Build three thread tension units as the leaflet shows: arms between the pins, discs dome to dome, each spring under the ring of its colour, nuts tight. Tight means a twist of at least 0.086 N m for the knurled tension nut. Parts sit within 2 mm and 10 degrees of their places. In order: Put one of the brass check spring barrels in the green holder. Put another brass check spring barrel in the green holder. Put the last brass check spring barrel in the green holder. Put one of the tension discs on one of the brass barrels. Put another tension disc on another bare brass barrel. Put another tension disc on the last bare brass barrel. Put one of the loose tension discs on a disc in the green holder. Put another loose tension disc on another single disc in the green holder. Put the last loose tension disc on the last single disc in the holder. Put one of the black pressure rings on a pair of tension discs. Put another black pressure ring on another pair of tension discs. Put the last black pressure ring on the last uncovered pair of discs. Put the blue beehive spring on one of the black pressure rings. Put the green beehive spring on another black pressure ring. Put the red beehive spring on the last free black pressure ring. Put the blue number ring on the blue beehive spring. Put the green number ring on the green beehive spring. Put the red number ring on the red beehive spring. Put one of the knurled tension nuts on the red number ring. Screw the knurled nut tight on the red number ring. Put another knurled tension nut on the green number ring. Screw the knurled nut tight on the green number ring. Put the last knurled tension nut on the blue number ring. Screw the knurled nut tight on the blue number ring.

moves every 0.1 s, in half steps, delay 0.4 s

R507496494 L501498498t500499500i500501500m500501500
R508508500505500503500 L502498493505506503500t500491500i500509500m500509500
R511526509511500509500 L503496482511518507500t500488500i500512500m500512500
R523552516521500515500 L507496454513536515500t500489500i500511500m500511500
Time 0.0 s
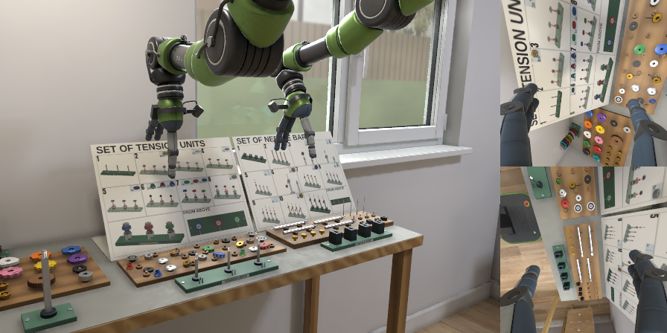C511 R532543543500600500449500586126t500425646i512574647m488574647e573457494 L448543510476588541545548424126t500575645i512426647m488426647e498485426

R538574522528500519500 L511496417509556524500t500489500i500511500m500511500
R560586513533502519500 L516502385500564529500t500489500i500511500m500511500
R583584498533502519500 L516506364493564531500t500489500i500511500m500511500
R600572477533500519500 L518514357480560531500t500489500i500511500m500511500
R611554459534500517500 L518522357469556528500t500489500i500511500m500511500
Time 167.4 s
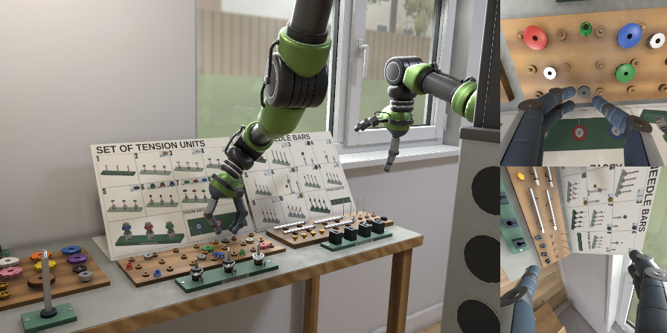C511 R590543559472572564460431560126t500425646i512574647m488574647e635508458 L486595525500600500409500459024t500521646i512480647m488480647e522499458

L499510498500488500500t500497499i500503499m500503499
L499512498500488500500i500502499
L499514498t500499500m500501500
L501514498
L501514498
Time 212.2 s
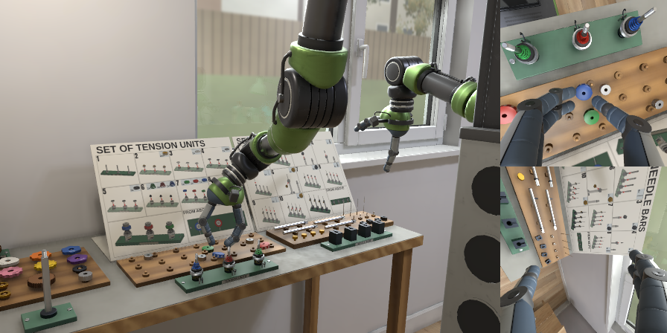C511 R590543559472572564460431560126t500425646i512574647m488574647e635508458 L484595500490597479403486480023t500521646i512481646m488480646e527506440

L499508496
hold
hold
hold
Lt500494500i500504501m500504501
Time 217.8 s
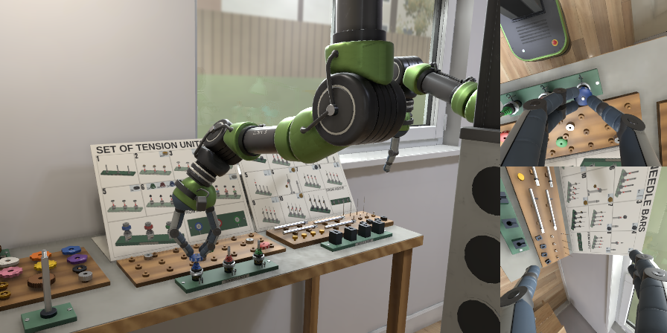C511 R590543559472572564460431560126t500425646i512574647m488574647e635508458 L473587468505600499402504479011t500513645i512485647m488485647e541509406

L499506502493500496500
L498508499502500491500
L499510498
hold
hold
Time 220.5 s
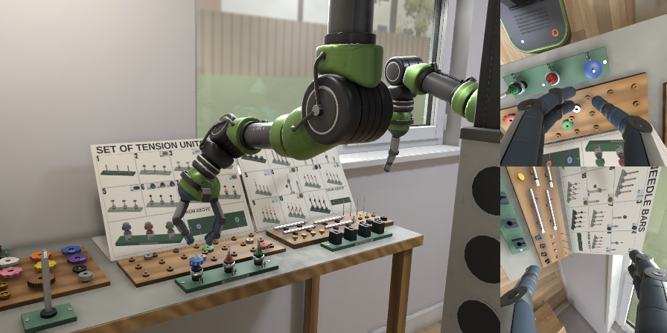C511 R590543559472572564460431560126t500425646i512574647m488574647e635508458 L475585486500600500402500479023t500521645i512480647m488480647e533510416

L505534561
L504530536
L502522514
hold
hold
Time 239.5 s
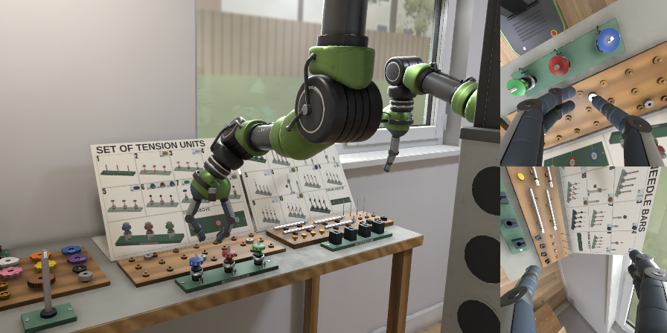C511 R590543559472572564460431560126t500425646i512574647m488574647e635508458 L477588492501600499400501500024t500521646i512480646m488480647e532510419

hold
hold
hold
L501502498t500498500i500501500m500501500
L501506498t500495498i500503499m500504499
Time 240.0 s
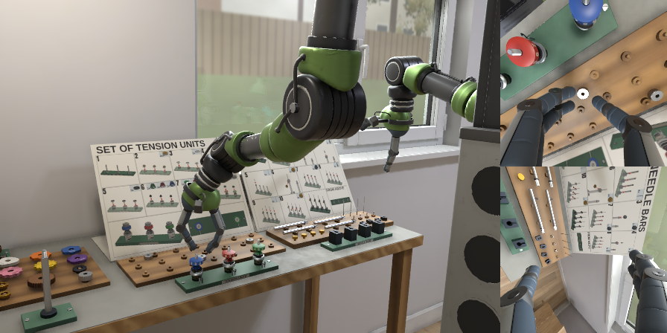C511 R590543559472572564460431560126t500425646i512574647m488574647e635508458 L473595495500600500400500506024t500521646i512480646m488480647e530509422

L501510498t500499500i500501500m500501500
L499512498i500501500m500501500
L499514498t500501501
L500514500
L500514500
L502514499
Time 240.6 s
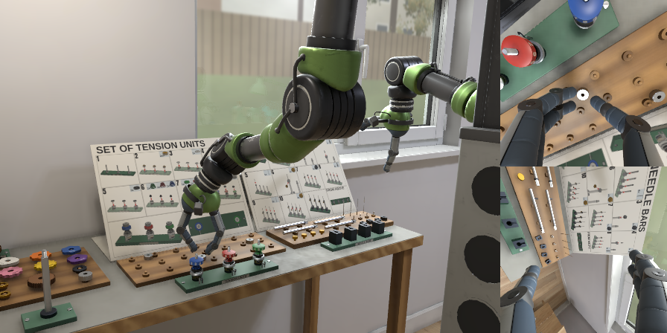C511 R590543559472572564460431560126t500425646i512574647m488574647e635508458 L473597495500600500400500506020t500519645i512481646m488482646e529509423

L501512498
L501508498498500501500
hold
hold
hold
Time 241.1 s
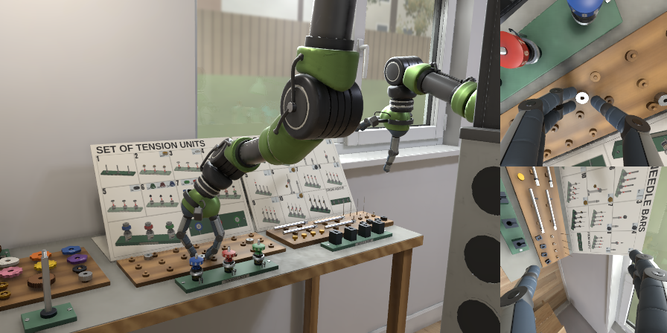C511 R590543559472572564460431560126t500425646i512574647m488574647e635508458 L473600495500600500400500506020t500519646i512482646m488482646e529509424

Lt500496500i500503500m500503500
Lt500495500i500504500m500505500
Lt500494500i500504500
L501500498t500494500i500504500m500505500
Lt500499500i500505500m500500499
Lt500496498i500502499m500502499
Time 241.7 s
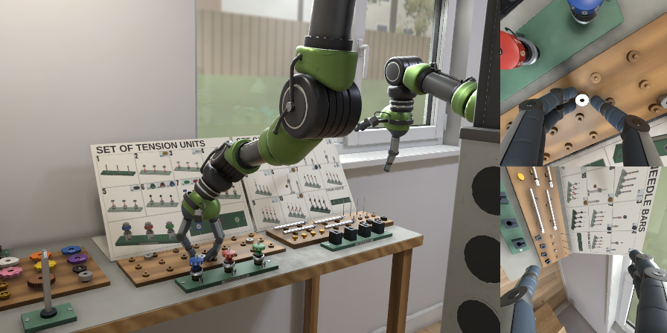C511 R590543559472572564460431560126t500425646i512574647m488574647e635508458 L473600495500600500400500506015t500516646i512484646m488485647e528509425

Lt500493497i500503498m500505498
L501500498
Li500504499
L501494498
L502490499
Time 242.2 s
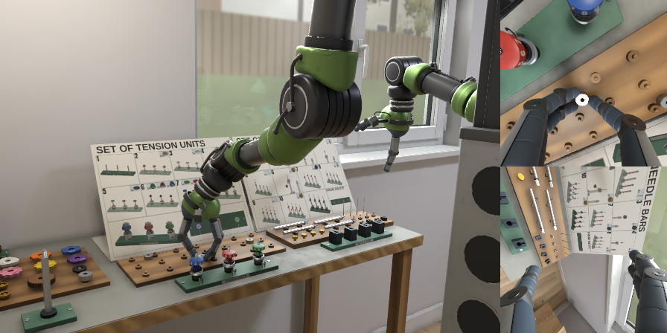C511 R590543559472572564460431560126t500425646i512574647m488574647e635508458 L473600495500600500400500506012t500515646i512485646m488486646e529509424

L502478499
L501468498
L508450491500502500500
L520434482
L544428460500506500500
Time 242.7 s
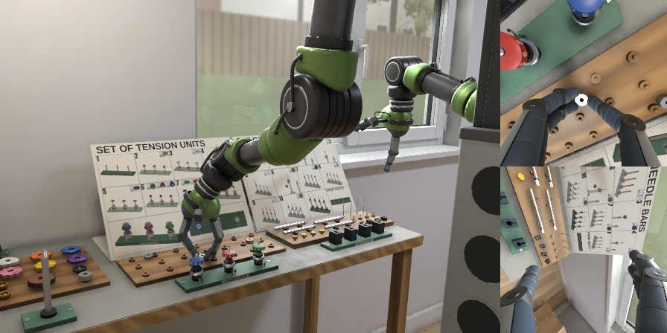C511 R590543559472572564460431560126t500425646i512574647m488574647e635508458 L473599495500600500400500506012t500514646i512485647m488486647e529509424

L567434436500508500500
L577450427500508500500
L571470431500508500500
L557488446
L539498461500506500500
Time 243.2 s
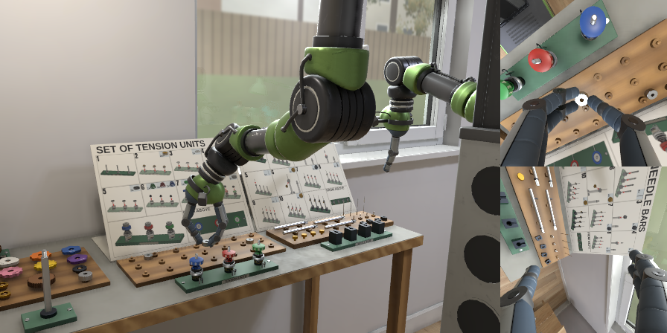C511 R590543559472572564460431560126t500425646i512574647m488574647e635508458 L479587490500600500400500508012t500514646i512485647m488486647e534510414

L523502479
hold
L505502494499500498500
hold
hold
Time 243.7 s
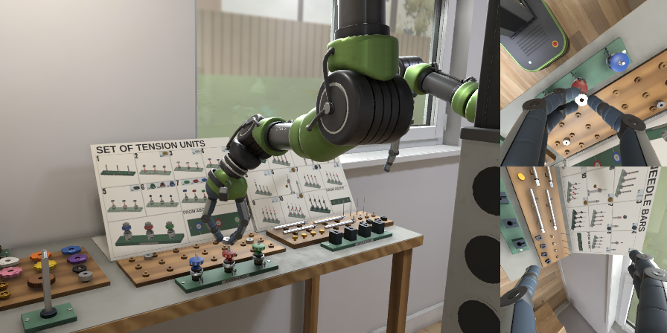C511 R590543559472572564460431560126t500425646i512574647m488574647e635508458 L489584480499600500401499513012t500514646i512485647m488486647e540508400

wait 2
L501502498
L501504498
L501506498
L499508498
L500510500
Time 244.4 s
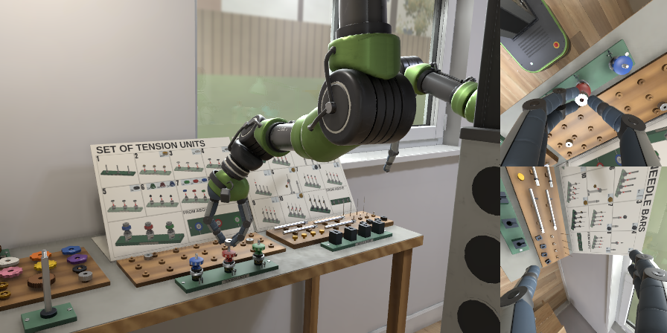C511 R590543559472572564460431560126t500425646i512574647m488574647e635508458 L490584479500600500401500513012t500514646i512485647m488486647e540508400

L500510500
L502510499t500495498i500505498
L501508498
hold
hold
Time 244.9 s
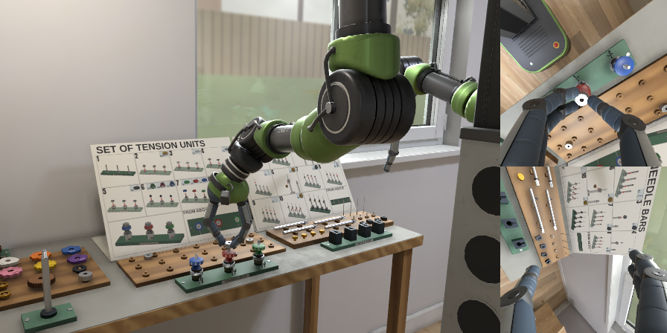C511 R590543559472572564460431560126t500425646i512574647m488574647e635508458 L490586479500600499401500513012t500514646i512485647m488486647e540508400

hold
Lt500496499i500504499m500503499
Lt500498500i500501500m500501500
Lt500501500i500499500m500499500
Lt500502500i500498500m500498500
Lt500503500i500497500m500496500
Lt500504500i500495500m500495500
Lt500511500i500489500m500489500
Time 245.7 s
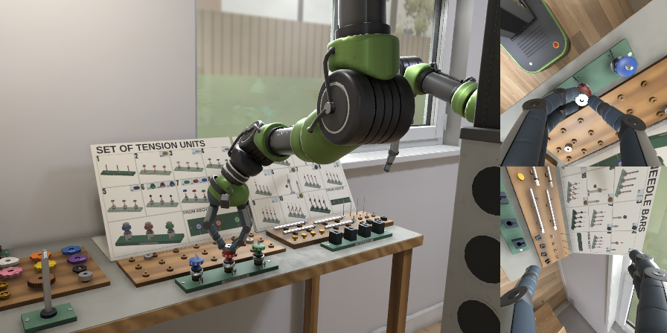C511 R590543559472572564460431560126t500425646i512574647m488574647e635508458 L490587479500600500401500513015t500516646i512484647m488485647e540508400

Lt500519500i500481500m500482500
Lt500524500i500476500m500477500
Li500482500
hold
hold
L505500496
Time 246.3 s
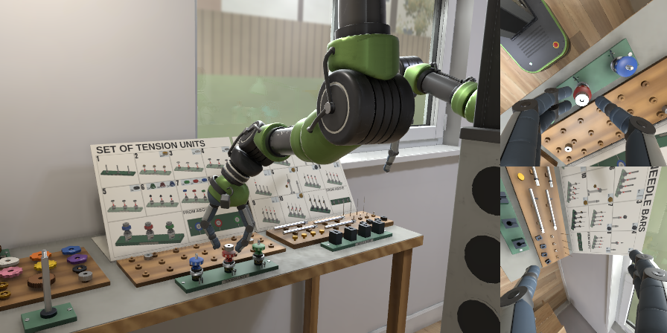C511 R590543559472572564460431560126t500425646i512574647m488574647e635508458 L490587479500600500401500513048t500533646i512467647m488468647e540508400

L532502476502500501500
L563504452
L565504458
L543502483
L515500514
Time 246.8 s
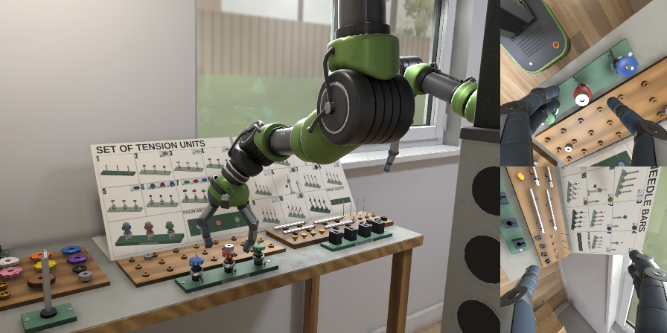C511 R590543559472572564460431560126t500425646i512574647m488574647e635508458 L491587478500600500401500513069t500544646i512457647m488458647e540508399

L499500532
L502500543t500500499
L512500547t500498499
L529500535t500495499
L542498517
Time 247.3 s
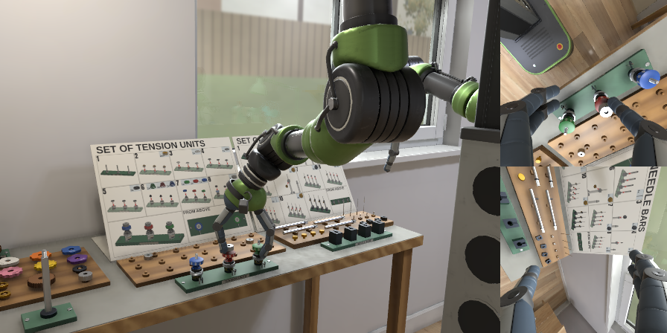C511 R590543558472572564460431560126t500425646i512574647m488574647e635508458 L499588475499600500401499512072t500546646i512457647m488458647e540507394

L547498490t500494500
L540498465t500494500
L516500449t500495501
L490500445
L467500466t500500501
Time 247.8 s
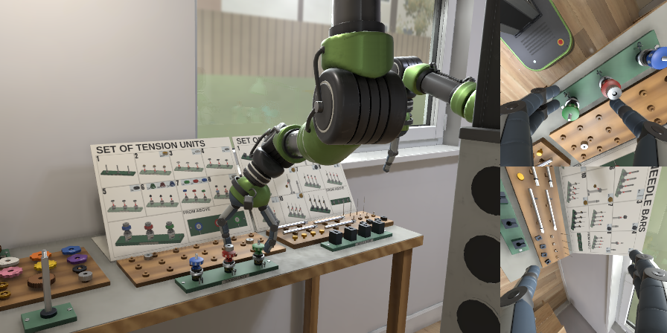C511 R590543559472572564460431560126t500425646i512574647m488574647e635508458 L503588481499600501401499513071t500546645i512457647m488458647e537508397

L455500490t500503500
L460500514
L470500534t500508500
L486498546t500509500
L504496555t500509500
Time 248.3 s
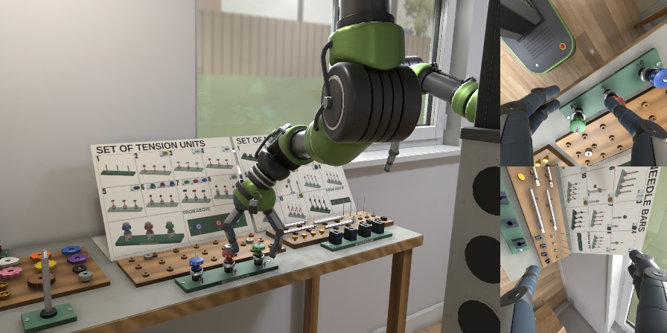C511 R590543558472572564460431560126t500425646i512574647m488574647e635508458 L501588473500600500401500513063t500537645i512457647m488458647e539506391

L526498546t500503500
L544500522t500498500
L548498492t500496500
L540498465t500495500
L514498450t500494500
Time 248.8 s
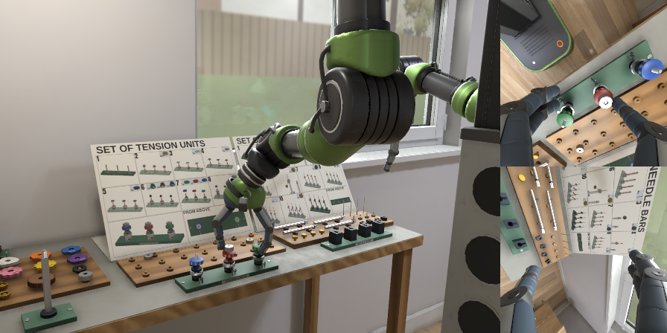C511 R590543559472572564460431560126t500425646i512574647m488574647e635508458 L500588480500600501401500512075t500550645i512457647m488458647e538508398

L487500443t500495500
L465500458t500499500
L454500486
L458500514
L470500534500500500500t500505500
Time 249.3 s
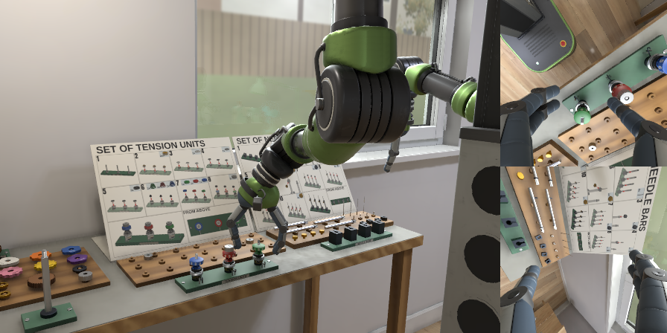C511 R590543559472572564460431560126t500425646i512574647m488574647e635508458 L505588475500600501401499514067t500541645i512457647m488458647e538506392

L486500546t500507500
L504498555t500508500
L525496551t500504500
L543498527t500497501
L546498495t500495501
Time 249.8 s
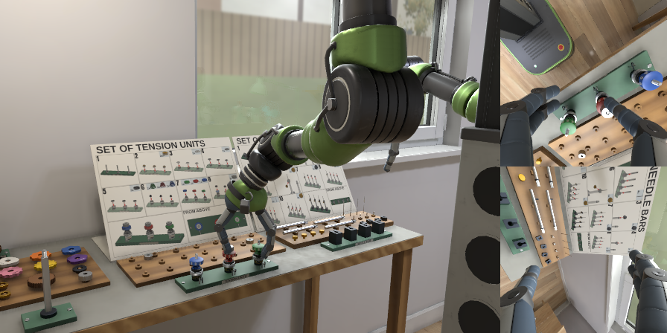C511 R590543558472572564460431560126t500425646i512574647m488574647e635508458 L499588476500600500401500511073t500548645i512457647m488458647e539507394

L540498467t500494501
L514498450t500495500
L487500443t500495500
L464500463
L455500488t500501500
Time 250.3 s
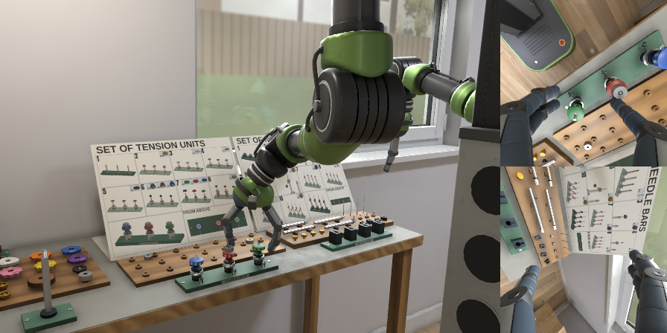C511 R590543559472572563460431561126t500425646i512574647m488574647e635508458 L505588481500600501401500513073t500547646i512457647m488458647e537507396

L458500514
L470500534t500506500
L488498545t500507500
L506496555t500508500
L527498548
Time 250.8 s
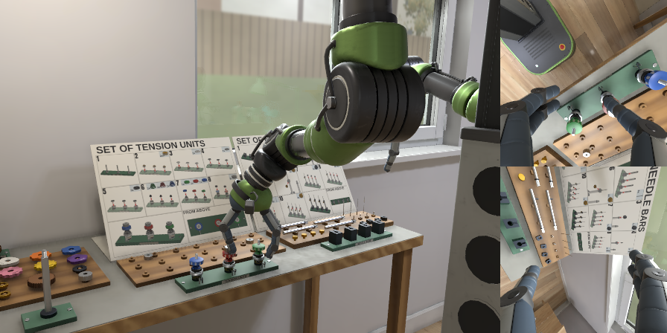C511 R590543558472572564460431560126t500425646i512574647m488574647e635508458 L501588473500600500401500513064t500538646i512457647m488458647e540506392

L543498527
L546500495t500495500
L543498470t500494500
L533498465t500493500
L524500474t500495500
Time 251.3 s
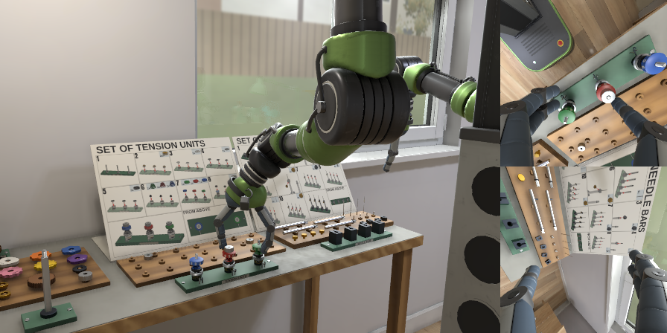C511 R590543559472572564460431561126t500425646i512574647m488574647e635508458 L502588481500600500401500513075t500550645i512457647m488458647e537508398

hold
L506500498t500501500
Lt500501500
hold
hold
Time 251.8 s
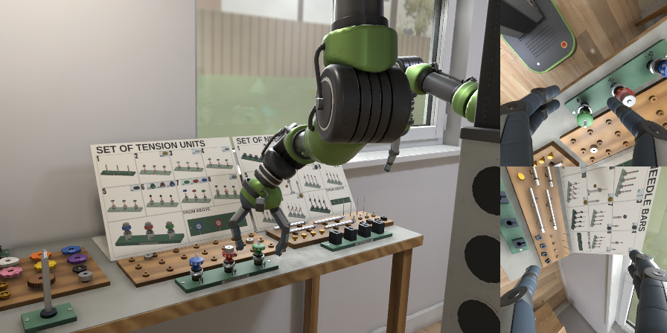C511 R590543559472572564460431560126t500425646i512574647m488574647e635508458 L508588477500600501401500513068t500543645i512457647m488458647e536507393

hold
L467492501t500492500i500507500m500508500
L433486505t500488500i500512500m500512500
L404484507t500492500i500507500m500507500
L400490509500494500500t500497500i500504500m500504500
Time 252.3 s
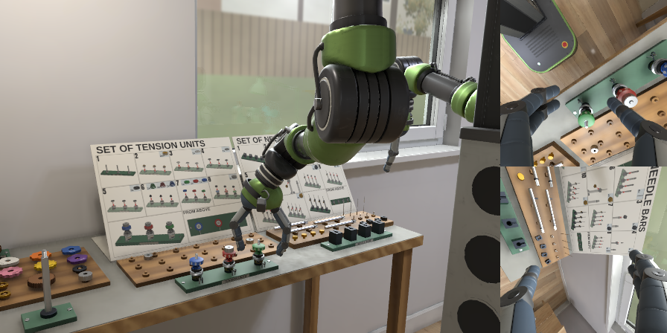C511 R590543559472572564460431560126t500425646i512574647m488574647e635508458 L508588477500600500401500513069t500544645i512457647m488458647e536507393

L423496506499466502500t500500501i500508499m500507499
L451502504499432502500t500509502i500504500m500503500
L480500502499406502500
L494498500501392502500
L499496498500388500500t500501500
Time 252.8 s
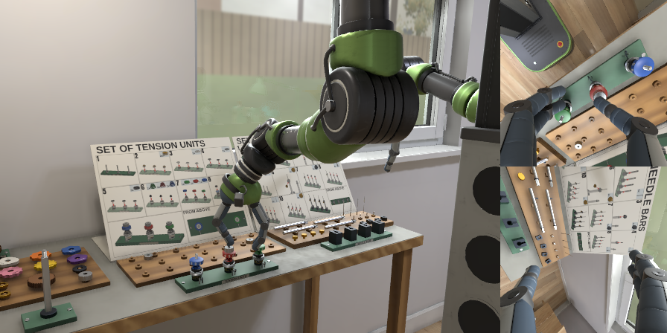C511 R591543559472572564460431560126t500425646i512574647m488574647e635508458 L493586479501600500400501509046t500530645i512467647m488467647e540508399

L501498498498386501500
L501498498498386501500
L500498500498392501500
L499498498498422501500
hold
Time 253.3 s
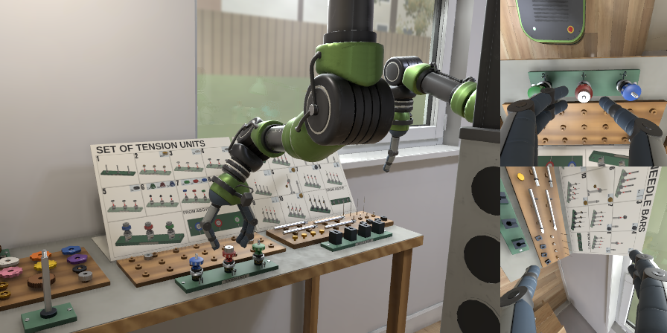C511 R590543559472572564460431560126t500425646i512574647m488574647e635508458 L491586479500600501419501442045t500532645i512470647m488469647e535509411

hold
hold
hold
hold
Lt500496500i500505500m500505500
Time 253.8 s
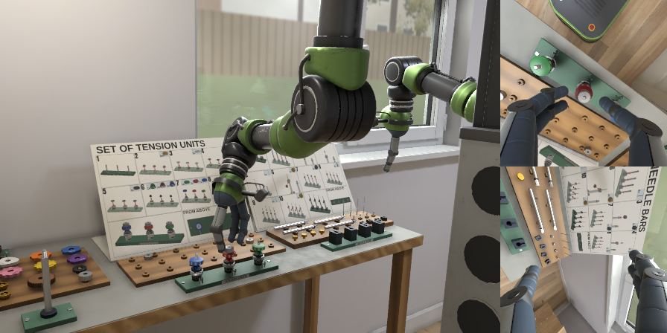C511 R590543559472572564460431560126t500425646i512574647m488574647e635508458 L490586479499600500456500410045t500532645i512470647m488469647e532510418

hold
Lt500496500i500505500m500505500
Lt500496500i500505500m500505500
Lt500496500i500505500m500505500
Lt500496500i500505500m500505500
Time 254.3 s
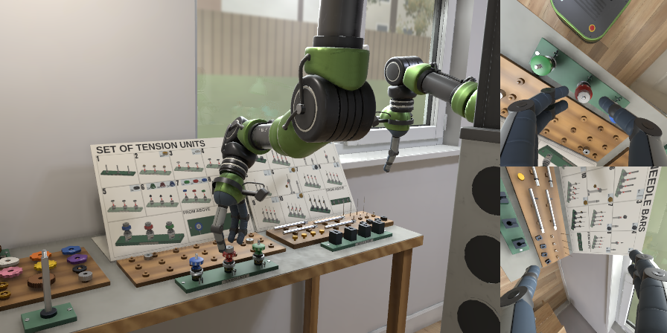C511 R590543559472572564460431560126t500425646i512574647m488574647e635508458 L490586479499600500457499410038t500529645i512473647m488473647e532510418

Lt500496500i500505500m500505500
Lt500496500i500505500m500505500
Lt500496500i500505500m500505500
Lt500496500i500505500m500505500
Lt500496501i500505500m500505500
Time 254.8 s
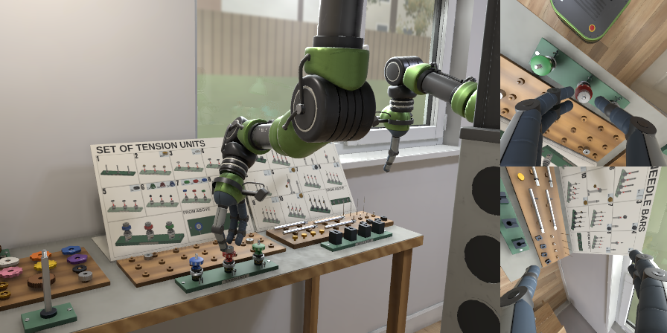C511 R590543559472572564460431560126t500425646i512574647m488574647e635508458 L491586479499600500457499410028t500524645i512479647m488479647e532510418

Lt500496501i500505500m500505500
Lt500496500i500505500m500505500
Lt500494500i500505500m500505500
Lt500494500i500505500m500505500
Lt500495500i500505500m500505500
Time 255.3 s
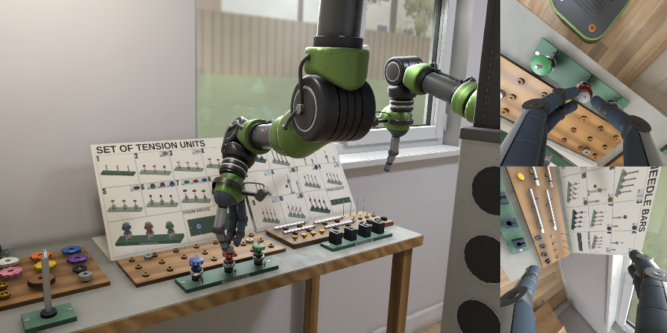C511 R590543559472572564460431560126t500425646i512574647m488574647e635508458 L491586479499600500457499410014t500517646i512487647m488487647e532510418

Lt500494500i500506500m500505500
Lt500494500i500501500m500505500
Lt500494499m500501499
Lt500493496i500508496m500507496
L500502500501504498500t500486492i500514494m500513494
